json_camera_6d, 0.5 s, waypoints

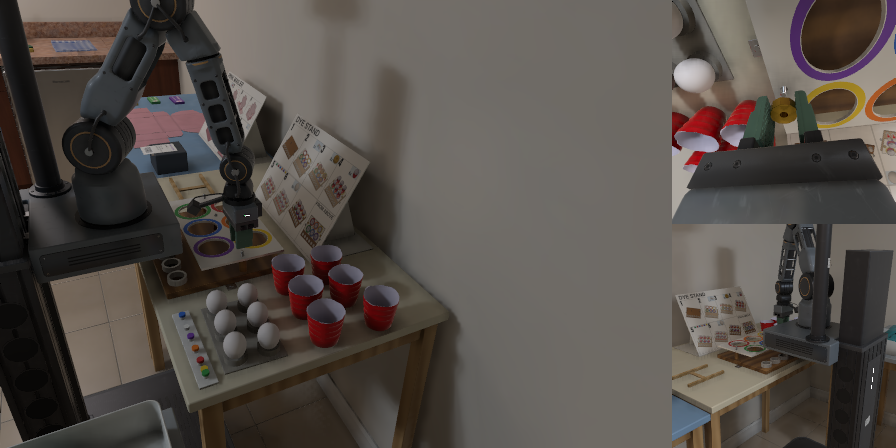R -222 34 1128, -6 87 50, -48 -46 75, 27. Base. Camera 705, 6 -87 -49
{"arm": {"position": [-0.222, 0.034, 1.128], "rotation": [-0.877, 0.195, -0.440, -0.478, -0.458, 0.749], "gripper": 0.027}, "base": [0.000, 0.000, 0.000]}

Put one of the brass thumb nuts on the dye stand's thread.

{"arm": {"position": [-0.221, 0.035, 1.129], "rotation": [-0.876, 0.193, -0.441, -0.478, -0.458, 0.749], "gripper": 0.000}, "base": [-0.003, 0.000, 0.000]}
